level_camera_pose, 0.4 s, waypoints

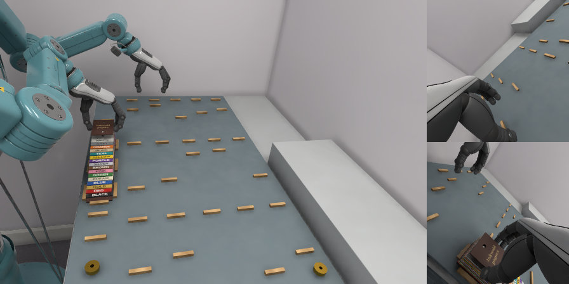R -263 428 730, 1 100 -1, 97 0 25, 52, tips 17 13 125, 22 81 126, 3 81 126. L -172 409 975, 0 100 -1, -97 0 -24, 66, tips 15 -7 124, 21 -87 126, 4 -87 125. Base. Camera 512, 5 52 85, 99 -10 0
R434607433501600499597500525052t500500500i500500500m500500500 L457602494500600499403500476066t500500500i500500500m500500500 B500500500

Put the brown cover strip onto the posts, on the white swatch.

R434608433501600499597500525037t500506500i500497500m500497500 L457602494500600499403500476065
